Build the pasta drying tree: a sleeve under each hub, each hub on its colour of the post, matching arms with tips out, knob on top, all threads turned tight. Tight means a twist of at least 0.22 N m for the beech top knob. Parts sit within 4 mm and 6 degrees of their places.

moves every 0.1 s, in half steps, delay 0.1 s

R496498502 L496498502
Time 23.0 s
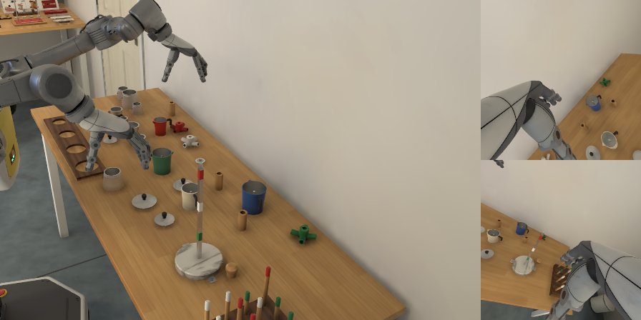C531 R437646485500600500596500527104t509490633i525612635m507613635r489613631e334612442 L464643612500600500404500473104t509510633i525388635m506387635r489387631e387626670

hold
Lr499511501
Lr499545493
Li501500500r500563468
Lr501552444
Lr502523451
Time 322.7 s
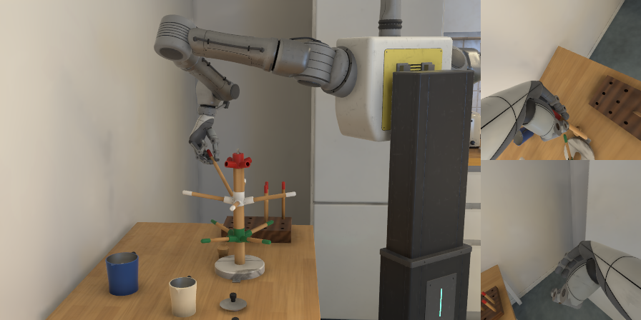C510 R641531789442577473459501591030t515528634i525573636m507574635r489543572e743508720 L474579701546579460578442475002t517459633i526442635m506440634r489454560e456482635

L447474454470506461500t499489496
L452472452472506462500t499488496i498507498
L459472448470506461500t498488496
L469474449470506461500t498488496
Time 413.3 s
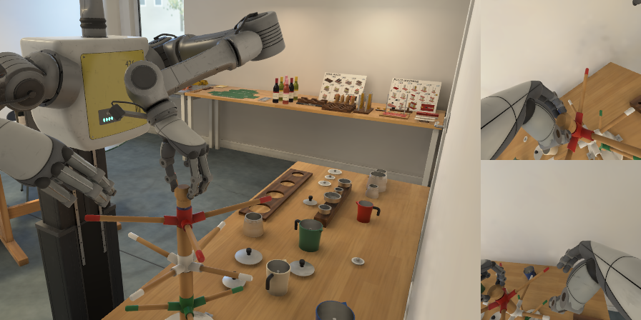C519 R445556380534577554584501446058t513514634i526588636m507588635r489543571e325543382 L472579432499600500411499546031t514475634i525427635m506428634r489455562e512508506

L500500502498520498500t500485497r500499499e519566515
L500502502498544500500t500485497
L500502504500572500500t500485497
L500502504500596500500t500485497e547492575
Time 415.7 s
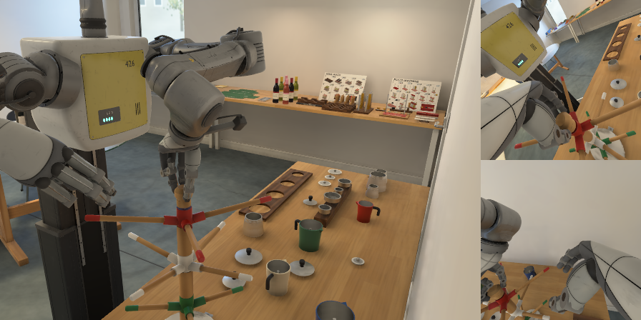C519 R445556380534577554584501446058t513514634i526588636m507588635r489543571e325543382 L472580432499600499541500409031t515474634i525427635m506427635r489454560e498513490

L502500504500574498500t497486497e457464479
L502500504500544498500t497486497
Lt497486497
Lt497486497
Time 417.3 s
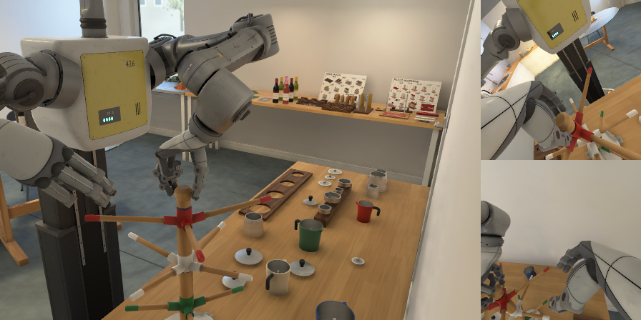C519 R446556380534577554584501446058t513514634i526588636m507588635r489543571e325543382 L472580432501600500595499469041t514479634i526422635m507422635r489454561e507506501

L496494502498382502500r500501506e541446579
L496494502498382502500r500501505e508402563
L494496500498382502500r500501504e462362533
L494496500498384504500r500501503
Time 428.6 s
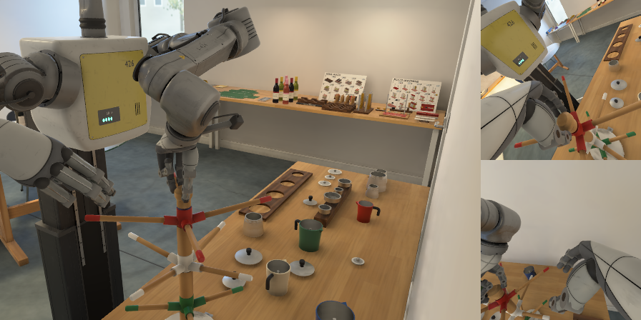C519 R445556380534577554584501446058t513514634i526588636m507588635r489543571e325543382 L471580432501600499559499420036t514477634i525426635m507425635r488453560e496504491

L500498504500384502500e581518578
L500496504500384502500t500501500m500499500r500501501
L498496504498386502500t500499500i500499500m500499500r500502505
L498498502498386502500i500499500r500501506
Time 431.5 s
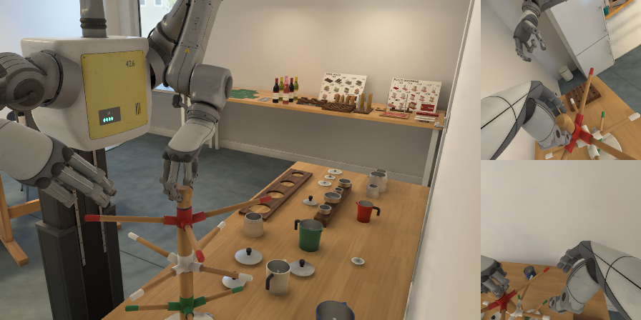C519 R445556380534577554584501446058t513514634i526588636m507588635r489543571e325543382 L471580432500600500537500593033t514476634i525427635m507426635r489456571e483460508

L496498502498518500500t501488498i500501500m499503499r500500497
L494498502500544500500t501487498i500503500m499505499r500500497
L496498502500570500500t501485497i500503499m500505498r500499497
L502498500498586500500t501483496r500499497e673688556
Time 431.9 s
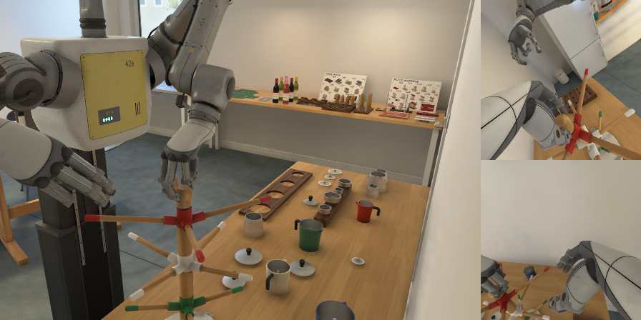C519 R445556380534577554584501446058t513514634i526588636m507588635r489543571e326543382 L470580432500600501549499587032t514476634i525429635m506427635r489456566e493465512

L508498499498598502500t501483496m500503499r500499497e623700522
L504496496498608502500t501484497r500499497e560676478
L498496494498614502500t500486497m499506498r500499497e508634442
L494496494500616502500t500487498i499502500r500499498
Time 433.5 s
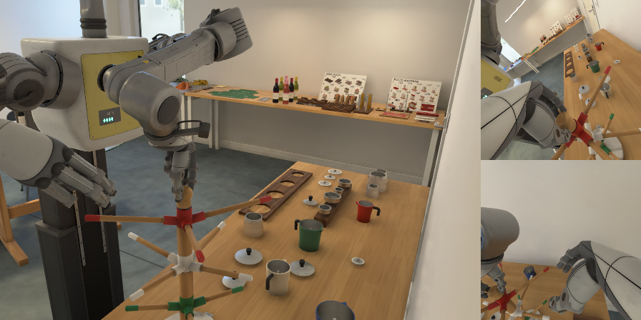C519 R446556380534577554584501446058t513514634i526588636m507588635r489543571e325543382 L472580432500600500488500401031t515474634i526427635m507427634r489454560e489504486

Lt500487497
L494496506500490500500t500493499i499504500m500502500
L494498506500466500500t500499500i500501500m500501500
L494498506500438500500t500501500i500499500m500499500e504508500
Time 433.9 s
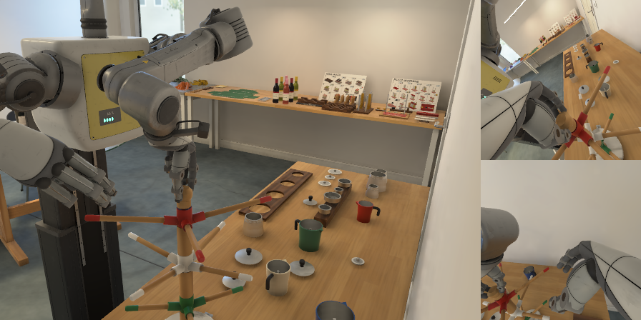C519 R446556380534577554584501446058t513514634i526588636m507588635r489543571e325543382 L472580432500600500490500401031t515474634i526426635m507427635r489454560e490504486

L496498506500410500500
L500498504500394500500t500500499i500499500m500498500e533502522
L502498504500386502500t500500499i500499500m500498500
L502498504500384502500t500501500i500497500m500497500e576524559
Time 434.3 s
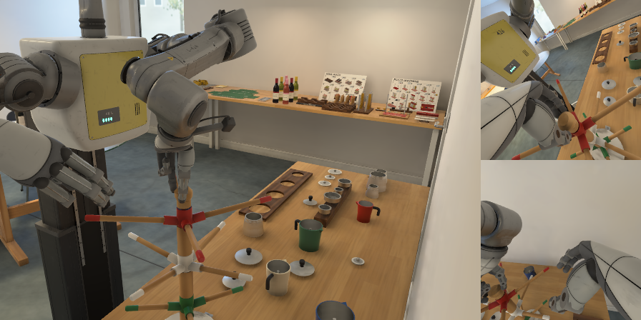C519 R445556380534577554584501446058t513514634i526588636m507588635r489543571e325543382 L471580432501600499545499411036t514477634i526425635m507426635r489454560e494504489

L500498506500384502500t500501500i500498500m500497500
L502498506500384502500t500501500e581514582
L500496504498384502500
L496496504498384502500
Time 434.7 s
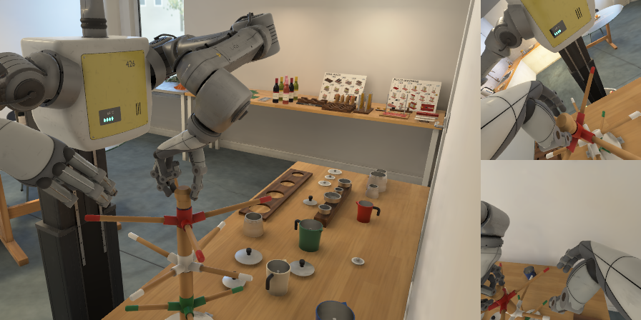C519 R446556380534577554584501446058t513514634i526588636m507588635r489543571e325543382 L471580432501600500596499472040t514479634i526423635m507422635r489454560e509506503

L496496502498386502500t500499500e521422570
L496496502498386502500e481380545
L496498502498386502500
L496496504498394502500t500498500
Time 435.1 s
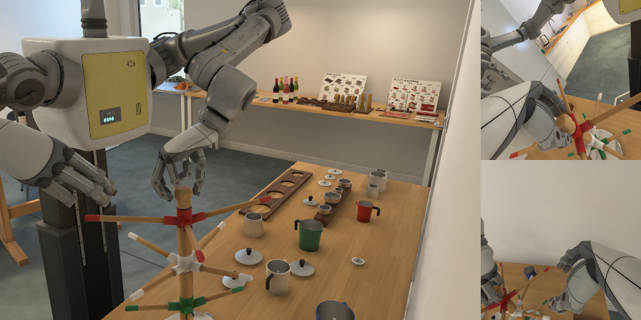C519 R446556380534577554584501446058t513514634i526588636m507588635r489543571e325544382 L471581432501600501586499551041t514480634i526423635m507422635r489454560e513490517

L498496504498414500500
L502496504498440498500t500497500
L504498502498470498500
L506498504
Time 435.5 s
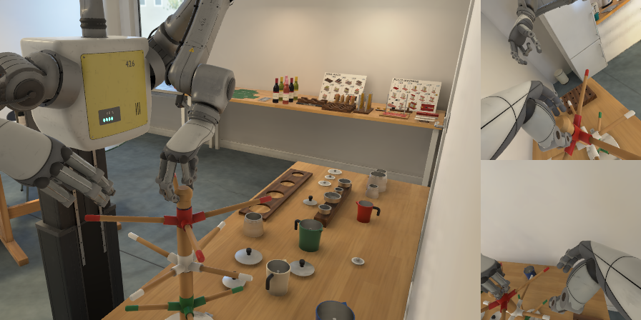C519 R445556380534577554584501446058t513514634i526588636m507588635r489543571e325543382 L470580432499600501541500591041t514480634i526423635m507422635r489454560e487462509

Lt501497500
hold
hold
Lt500498500m500500501r501503511
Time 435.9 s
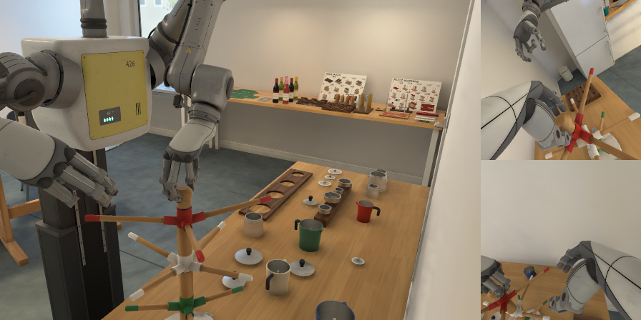C519 R446556380534577554584501446058t513514634i526588636m507588635r489543571e326543381 L472580432499600500537500593039t514477634i526423635m507422635r489454560e484461508

Lt500499500i499503501m500504501
hold
Li500504500m500505500
Lt501495499i500501499m500501499
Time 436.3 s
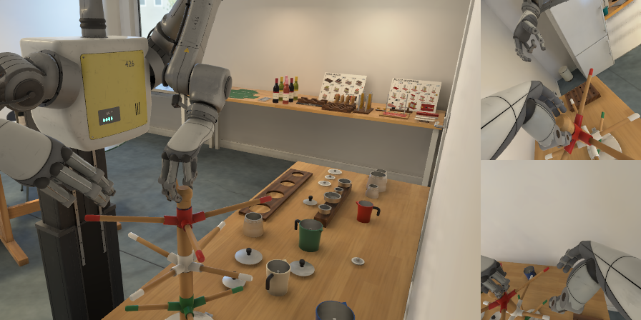C519 R445556380534577554584501446058t513514634i526588636m507588635r489543571e325543382 L471580432500600500537500593037t514478634i525425636m507425636r490457571e483461508

Lt501490498i500502499m500502498r500500498
Lt501485497i499504499m500504498r500500497
Lt501485497i499505499m500506498r500500497
L498498502498502500500t501485497m500507498r500500497
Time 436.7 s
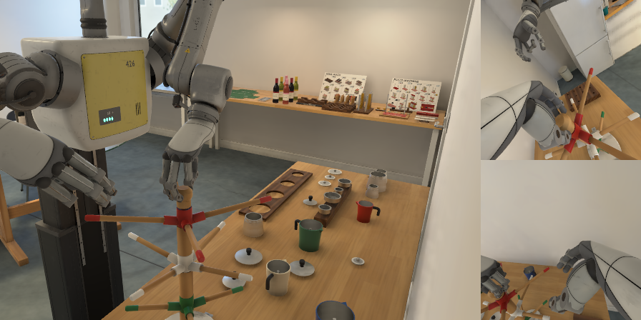C519 R446556380534577554584501446058t513514634i526588636m507588635r489543571e325543382 L471580432500600500537500593032t514475634i525428635m507426635r490457570e483461508

L496498502498522500500t501485497i500504499r500500497
L494498502500548500500t501485497r500500497
L496498500500574500500t501485497i500502500r500500497
L502498500498590500500t501484497i500501500m500504499r500499497e667696550
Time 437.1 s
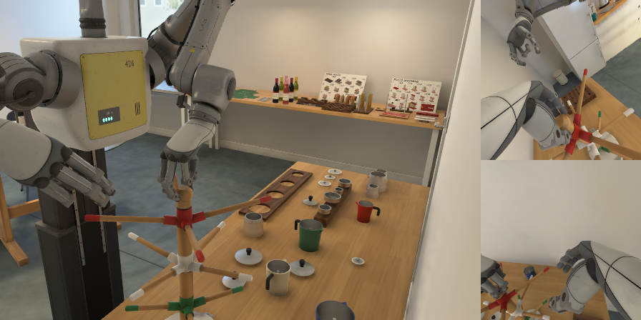C519 R445556380534577554584501446058t513514634i526588636m507588635r489543571e326543382 L470580432500600501551500586031t514476634i525431634m507428634r490457566e494466512

L506498498498600502500t501483497r500499497e611698516
L502498496498610502500t501484497e546664471
L496498496500614502500t500486497i499502499m499507498r499499498
L494498496500616502500t500487497i499503499e466588417
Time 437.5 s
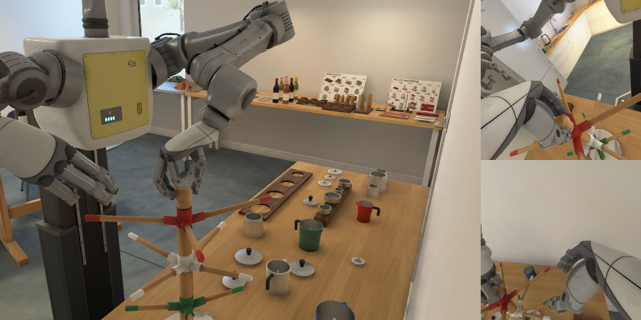C519 R446556380534577554584501446058t513514634i526588636m507588635r489543571e325544382 L471580433501600500594499534030t514474634i526430634m507426635r490456562e518501517

L494498498500616502500t501485496i499502499m500506498r499499499
L492498497500616500500t501485496r500498499e430538409
L492498499500618500500t501485496e420516410
L490496499500618500500t501485497e417500418
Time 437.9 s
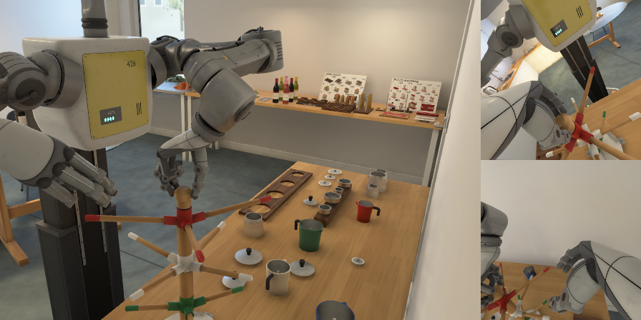C519 R446556380534577554584501446058t513514634i526588636m507588635r489543571e325544382 L472580433500600499590500455031t514475634i525429634m507427635r489454561e510515501

L490496501500618498500t501486497i499504499m499506498e419478430
L490498501500616498500t501486497e420456442
L492498505500604498500t501486497i499506499e439460460
L494498506500584498500t501487498e456468475
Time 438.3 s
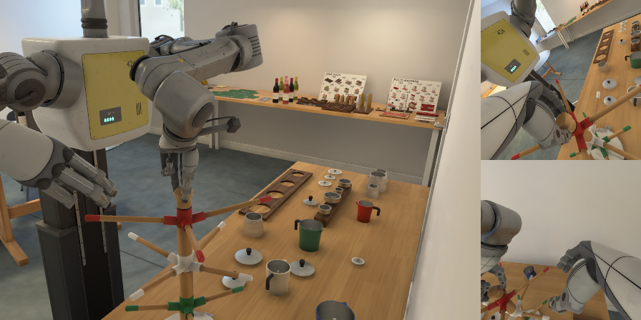C519 R446557379534577554584501446058t513514634i526588636m507588635r489543571e325543382 L472580432499600499528499404031t515474634i525427635m507427635r489453560e495510488

L498498506500554498500t501487497i499508498m500504499e467472484
L500498506500526498500t501488497i499509498m500502499
L500498504500508500500t501488497
L500498504t501487497
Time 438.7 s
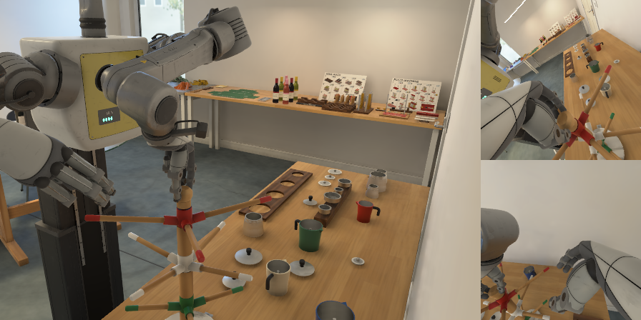C519 R445556380534577554584501446058t513514634i526588636m507588635r489543571e325543382 L471580432500600500487500401030t515474634i526426635m506429634r489453560e489504485

Lt501487497
Lt501488497
L500498504500494500500t500491499i499506499
L502498504500472500500t500497500i500502500m500501500
L502498504500446500500t500501500i500499500m500499500e504510500
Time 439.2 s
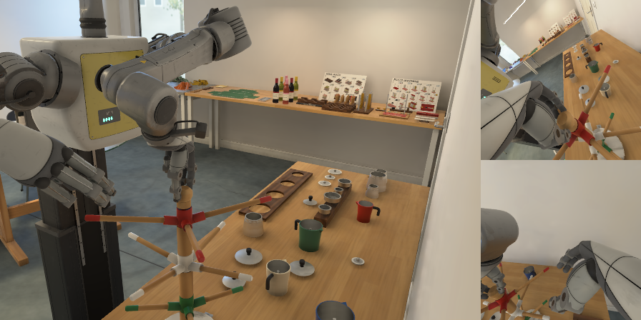C519 R445556380534577554584501446058t513514634i526588636m507588635r489543571e325543382 L471580432500600500488500401030t515474634i526426635m506429634r489453560e489504485

L500498504500416500500
L500500504500396500500i500499500m500498500e529504520
L500498504500386502500t500500499i500499500
L500498504500384502500t500502500i500496500m500496500e569516553
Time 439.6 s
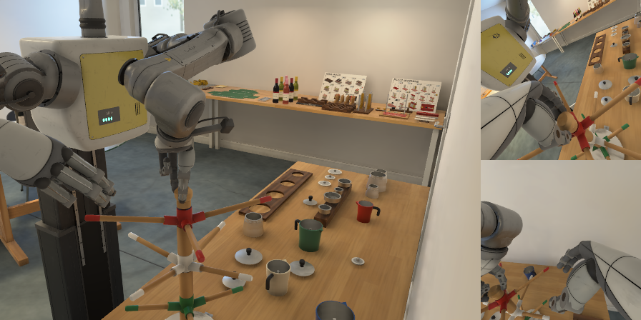C519 R445556380534577554584501446058t513514634i526588636m507588635r489543571e326543382 L471580432500600500540500408034t514476634i526425635m506428634r489453560e493505488

L498496506500384502500i500497500m500497500e584528568
L500498506500384502500t500502500
L500496504500384502500e572498585
L498496502498386502500
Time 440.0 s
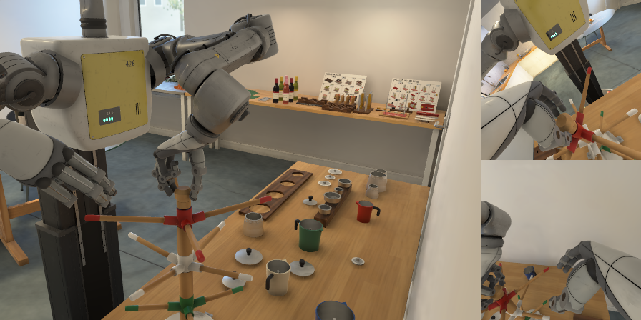C519 R446556380534577554584501446058t513514634i526588636m507588635r489543571e325543382 L471581432501600500594499467040t514479634i526422635m506424634r489453560e508506502

L496496502498386502500t500499500m500498500r500502504e531434574
L496496502498384502500i500499500m500497501r500503507
L496498502498384502500r500503507e442348520
L496498504498390502500r500501505
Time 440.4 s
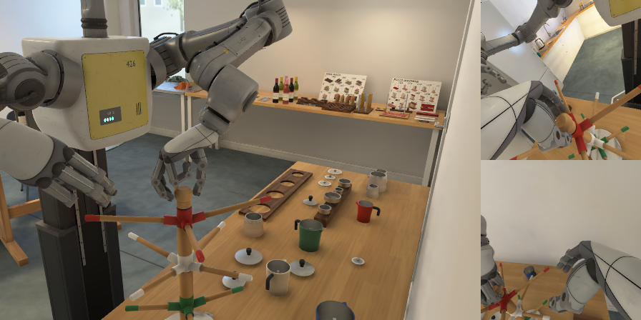C519 R446556380534577554584501446058t513514634i526588636m507588635r489543571e325543382 L471581432501600501589499546041t514479634i526422635m506422634r489455564e514493516

L498496504498408500500
L500494504498430500500
L502496502498460498500
hold
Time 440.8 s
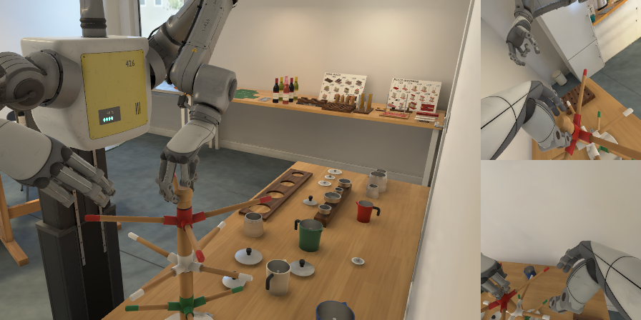C519 R445556380534577554584501446058t513514634i526588636m507588635r489543571e325543382 L470580432499600501543500590042t514479634i526421635m506421635r489456569e488463510

L506500504498498500500t500498500
hold
hold
hold
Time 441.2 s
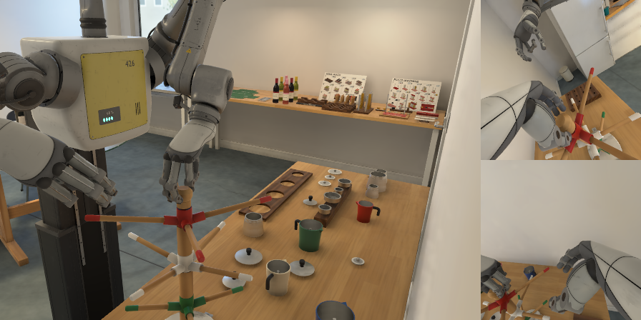C519 R446556380534577554584501446058t513514634i526588636m507588635r489543571e326543381 L472580432499600500537501593041t514478634i526421635m506421635r489456569e484461508

Lr500500503
Li500503500m500503500
L500498504i500504500m500505500
Lt500499500i500504500
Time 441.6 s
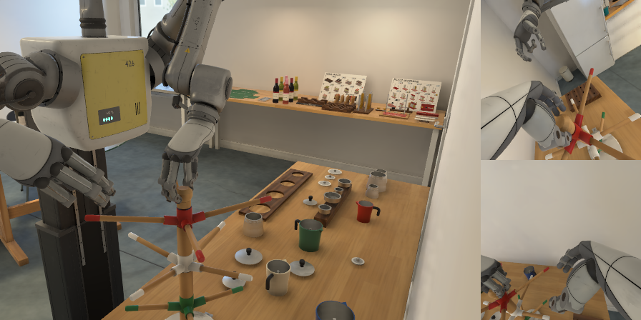C519 R445556380534577554584501446058t513514634i526588636m507588635r489543571e325543382 L471580431500600500537500593041t514478634i526422635m506422635r489456571e484461508

Li500504500m500504500
Lt500497500i499500500m501500500
Lt501493499i499501500m500502499r500500498
Lt501487498i499503499m500504498r500500497
Lt501485497i500505499m500505498r500500497
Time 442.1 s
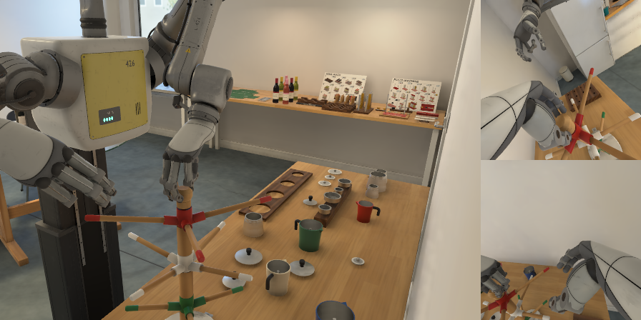C519 R445556380534577554584501446058t513514634i526588636m507588635r489543571e325543382 L471580432499600500537500593035t514477634i525426635m507426635r489456571e484461508

L498498504500516500500t501485497i500506499m500507498r500500497
L494498502500540500500t501486497r500500497e604562537
L494500502500566500500t501485497r500500497e664626559
L500498502498586500500t501484497i500501500r500499497e673684556
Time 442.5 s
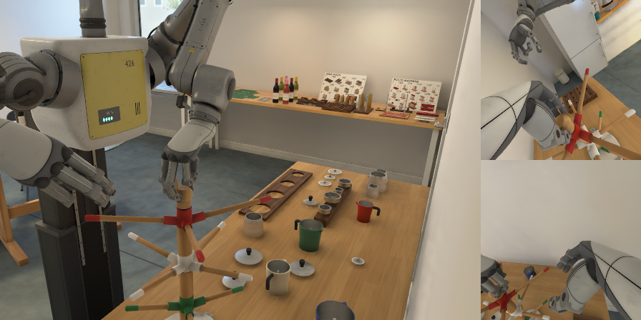C519 R445556380534577554584501446058t513514634i526588636m507588635r489543571e326543382 L471580432500600501548500588031t514476634i525431634m507428634r489456567e492465511

L504498500498598500500t501483497i500501500m500504499r500499497e628702527
L504498498498608502500t501484497m500505499r500499497e565682484
L498498498500614502500t501486497i499503499r500499497
L496498498500616502500t501487497m499508498e473598420
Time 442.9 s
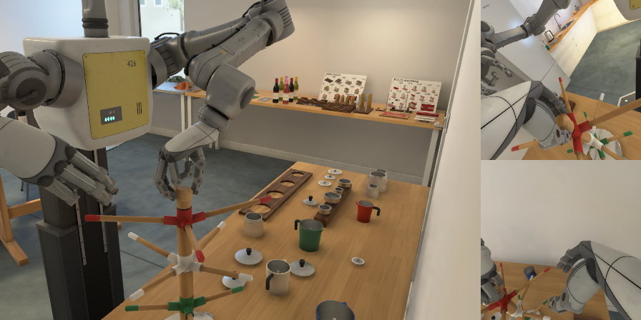C519 R446556380534577554584501446058t513514634i526588636m507588635r489543571e325543382 L471580433501600500592499540031t514475634i526430635m507426635r489455563e517499518

L496498498500616502500t501486497r500499498
L494498498500616502500t501486497e432544405
L494498502500616500500t501486497i499506499m500506498e422516408
L494498504500616498500t501486497i499506498e419500418
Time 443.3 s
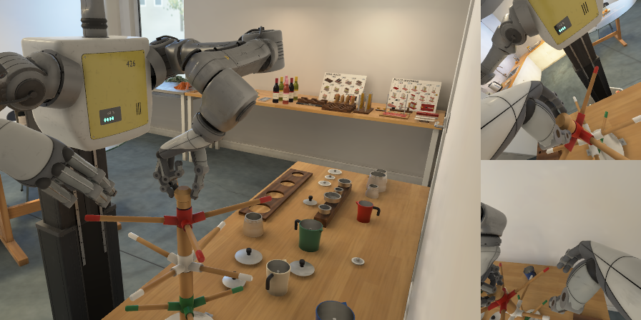C519 R446556380534577554584501446058t513514634i526588636m507588635r489543571e325543382 L472580432499600499592500461031t514475634i525429635m506428635r489454560e511515502

L494498504500618498500t501486497e419486428
L494498504500618498500t501486497e418460438
L494498504500608498500t500487497e435460457
L494498504500590498500t500487497e450468468
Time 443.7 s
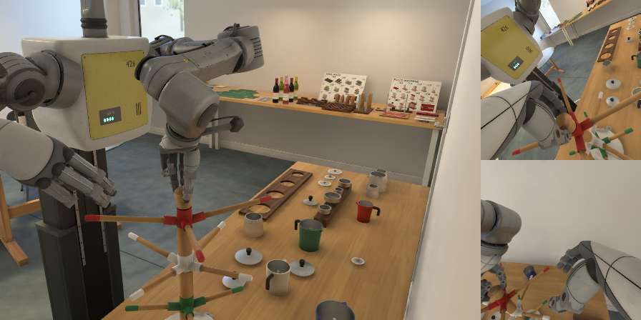C519 R446557380534577554584501446058t513514634i526588636m507588635r489543571e325543382 L472581432499600499534499406031t514475634i525428635m507428635r489454560e496511489

L494498504502564498500t500487497e461470481
L494498506500534498500t500487497i499508498
Lt500487497
Lt500487497
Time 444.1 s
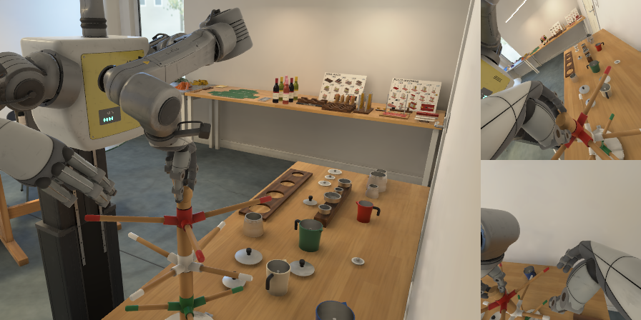C519 R446556380534577554584501446058t513514634i526588636m507588635r489543571e325543382 L472580432500600500488500401031t514475634i525428635m507428635r489454560e490504486

Lt500487497
L494498504500492500500t500492499i499505499m500503499
L492498503500468500500t500499500i500501500m500501500
L492498505500440502500t500501500i500499500m500499500e504508500
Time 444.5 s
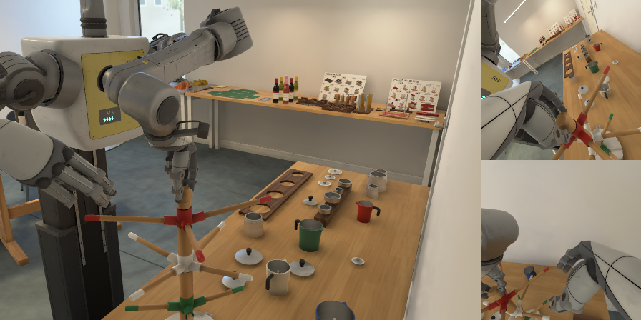C519 R446556380534577554584501446058t513514634i526588636m507588635r489543571e325543382 L472580432500600499489499401031t514475634i526428635m507428635r489454560e490504486

L494498506500412502500e517508509
L498498504500394502500t500501500i500499500m500498500e531504518
L502498504500386502500m500498500
L502498504500386502500t500503500i500496500m500496500e574526555
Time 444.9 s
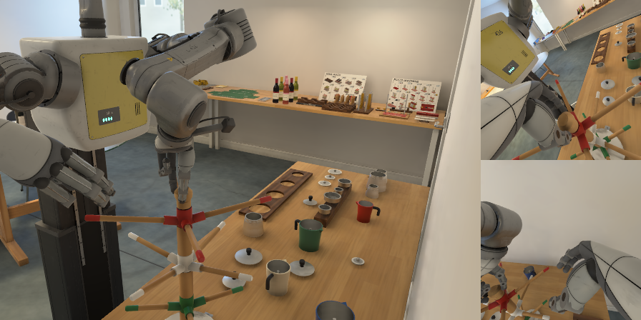C519 R445556380534577554584501446058t513514634i526588636m507588635r489543571e325543382 L471580432500600499544499410035t514477634i526426635m507427635r489454560e494504489

L500496506500384502500i500497500
L500498506500384502500t500502499e581516580
L498496504500384502500
L496498502498386502500t500499500i500499500m500498500r500502504
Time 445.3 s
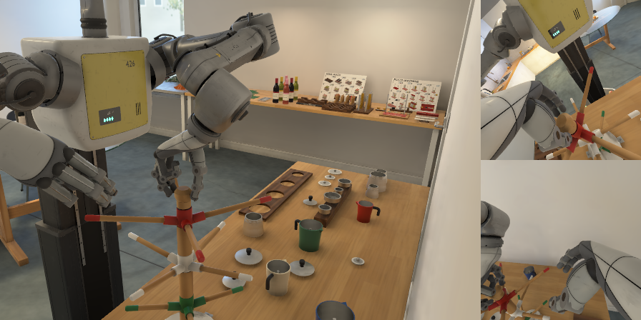C519 R446556380534577554584501446058t513514634i526588636m507588635r489543571e325543382 L471581432501600500596499471041t514480634i526423635m507423635r489454560e509506503

L496496502498386502500t500498500i500498500r500501506e525426570
L496498502498384502500m500498500r500501506e487384547
L496498504498384502500t500498500r500501505
L496498504498394502500
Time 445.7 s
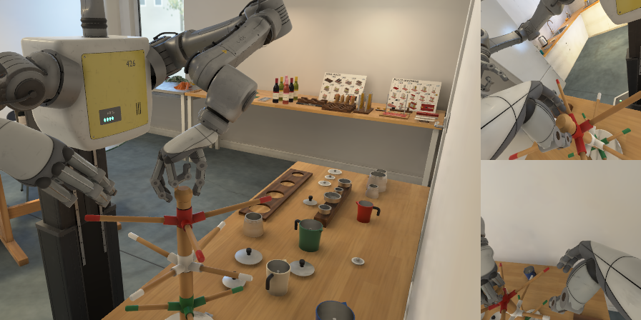C519 R446556380534577554584501446058t513514634i526588636m507588635r489543571e325543382 L471581432501600501587499550043t514480634i526421635m507421635r489455566e514491516

L498496504498412500500
L502494504498438498500t500497500
L504496504498468498500
hold
